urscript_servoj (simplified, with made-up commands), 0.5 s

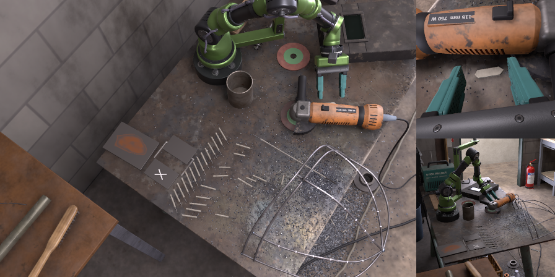R joints -47 39 38 120 121 -83 173, 222 332 49, 72 -9 -69, -13 -99 0, 58. Camera 815 -46 1249, -40 -3 -92, 16 98 -10
servoj([-0.8166, 0.6875, 0.6702, 2.0924, 2.1120, -1.4537, 3.0141])
rq_move(98)

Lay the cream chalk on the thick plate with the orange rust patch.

servoj([-0.8324, 0.6936, 0.6374, 2.0940, 2.0875, -1.4229, 3.0128])
